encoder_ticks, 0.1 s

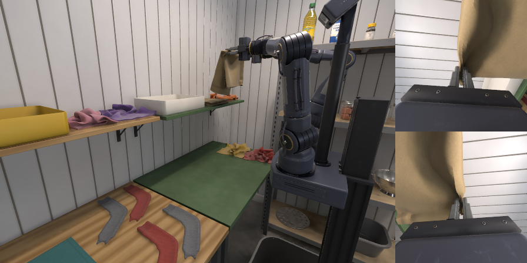R joints 39 -23 54 97 -44 18 -48, 482 -169 736, 100 0 -4, 4 0 100, 7. L joints -34 8 25 89 -95 61 -13, 481 26 735, 100 0 -4, -4 0 -100, 8. Torso joints 592. Base. Camera -29 1035 585, 56 -79 -27, -82 -58 1
2488,1790,2661,3152,1545,2250,1497,7,1659,2144,2337,3060,968,2737,1895,8,592,0,0,2048

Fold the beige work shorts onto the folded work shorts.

2489,1789,2660,3153,1545,2248,1497,4,1659,2144,2337,3061,966,2737,1897,5,592,0,0,2048
